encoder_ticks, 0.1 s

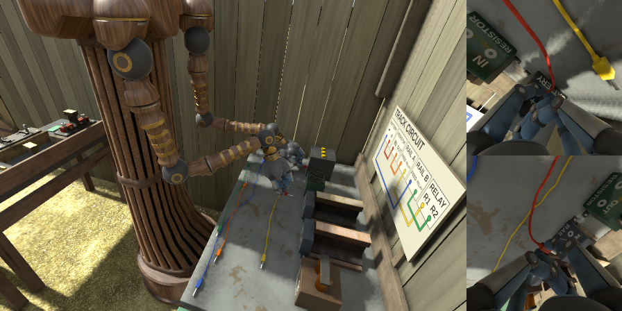R joints -14 6 -21 104 -16 -92 43, 609 7 115, 42 -8 -91, 89 -17 42, 0, tips 0 35 114, 14 0 179, 0 -8 139, -15 0 179. L joints -56 -12 60 100 13 -49 -4, 686 345 58, 71 -1 -70, -70 1 -71, 0, tips 0 -34 114, 10 0 178, 0 8 139, -10 2 178. Torso joints 554. Base. Camera 593 -861 860, -22 80 -55, 96 29 4
1887,2121,1812,3229,1871,1004,2536,0,0,35,114,14,0,179,0,-8,139,-15,0,179,1408,1913,2732,3188,2201,1493,1999,0,0,-34,114,10,0,178,0,8,139,-10,2,178,554,0,0,2048

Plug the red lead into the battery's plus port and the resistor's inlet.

1887,2122,1812,3227,1872,1004,2535,0,0,34,120,4,0,173,0,-14,129,-6,0,174,1401,1942,2758,3172,2199,1493,1970,0,0,-34,120,-4,-8,169,-1,15,127,4,-8,169,554,0,0,2048
